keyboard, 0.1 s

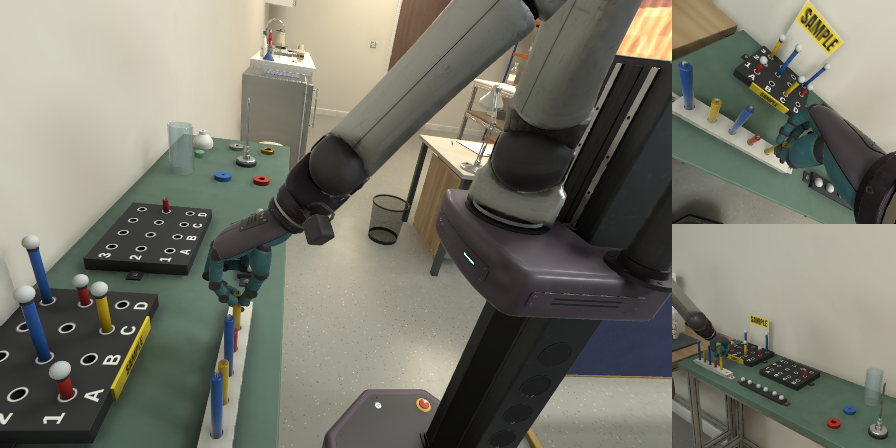R -84 352 401, 0 100 0, -99 0 -10, 1, tips 16 40 124, 22 55 121, 3 58 121, -10 40 66, -22 39 59. Base. Camera 1283, 7 47 88, 99 -15 0

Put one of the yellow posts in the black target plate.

> x1 thumb 0 -1 0
